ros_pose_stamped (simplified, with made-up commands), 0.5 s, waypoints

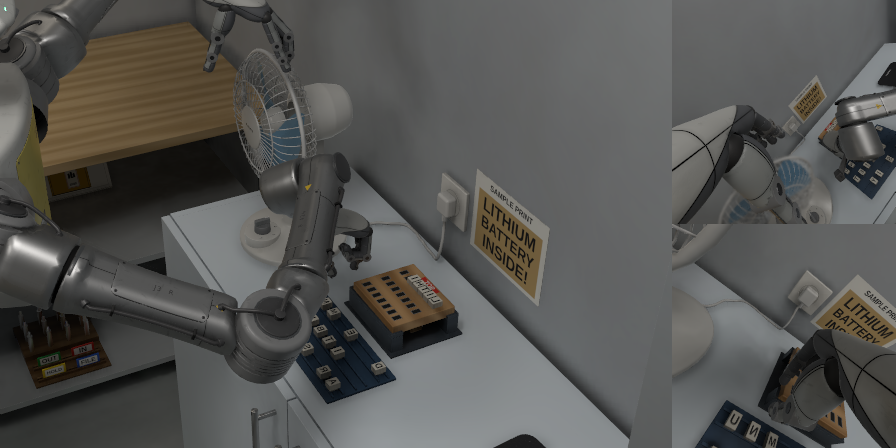R 613 71 885, 1 0 -100, 95 31 1, 14, tips 15 29 135, 17 72 136, 7 47 80, -11 44 71. L 464 144 1248, 0 0 -100, -100 0 0, 104, tips 9 10 133, 25 -112 135, 6 -113 135, -11 -113 131. Base. Camera 355 -1420 1990, 13 82 -56, 99 -16 1
right_pose: {position: {x: 0.6129, y: 0.0709, z: 0.8851}, orientation: {x: 0.589, y: 0.808, z: 0.004, w: 0.003}}
right_gripper: {position: 0.0144}
right_thumb: {thumb_x: 0.0150, thumb_y: 0.0289, thumb_z: 0.1345}
right_index: {index_x: 0.0166, index_y: 0.0723, index_z: 0.1356}
right_middle: {middle_x: 0.0067, middle_y: 0.0467, middle_z: 0.0800}
right_ring: {ring_x: -0.0107, ring_y: 0.0437, ring_z: 0.0712}
left_pose: {position: {x: 0.4644, y: 0.1444, z: 1.2482}, orientation: {x: 0.707, y: -0.707, z: 0.000, w: 0.001}}
left_gripper: {position: 0.1037}
left_thumb: {thumb_x: 0.0088, thumb_y: 0.0099, thumb_z: 0.1331}
left_index: {index_x: 0.0249, index_y: -0.1125, index_z: 0.1348}
left_middle: {middle_x: 0.0065, middle_y: -0.1126, middle_z: 0.1353}
left_ring: {ring_x: -0.0114, ring_y: -0.1133, ring_z: 0.1313}
base: {forward: 0.0000, left: 0.0000, turn_left: 0.000}

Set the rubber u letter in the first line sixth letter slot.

right_pose: {position: {x: 0.5707, y: 0.0860, z: 0.8423}, orientation: {x: 0.585, y: 0.811, z: 0.002, w: 0.002}}
right_gripper: {position: 0.0145}
right_thumb: {thumb_x: 0.0154, thumb_y: 0.0288, thumb_z: 0.1346}
right_index: {index_x: 0.0162, index_y: 0.0730, index_z: 0.1360}
right_middle: {middle_x: 0.0066, middle_y: 0.0467, middle_z: 0.0801}
right_ring: {ring_x: -0.0106, ring_y: 0.0435, ring_z: 0.0715}
left_pose: {position: {x: 0.4647, y: 0.1448, z: 1.2478}, orientation: {x: 0.707, y: -0.707, z: -0.001, w: 0.000}}
base: {forward: 0.0001, left: 0.0000, turn_left: 0.000}
